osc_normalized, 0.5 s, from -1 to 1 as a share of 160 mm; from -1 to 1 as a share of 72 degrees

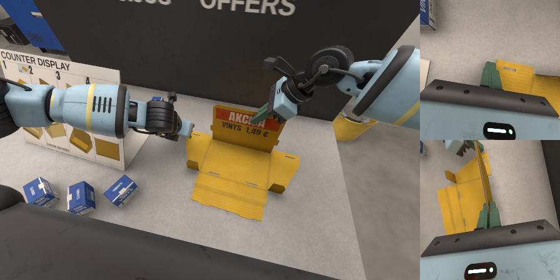R 561 -39 944, 5 51 -86, 100 -9 0, 2. L 575 197 816, 53 -3 -85, -9 -100 -2, 0. Base. Head 12 52. Camera 188 16 1299, 60 13 -79, 21 -98 0

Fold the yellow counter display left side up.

[0.004, 0.000, -0.006, 0.000, 0.000, 0.000, 1.00, -0.006, -0.037, 0.009, 0.000, 0.000, 0.000, 0.91, 0.000, 0.000, 0.000, 0.000, 0.000]
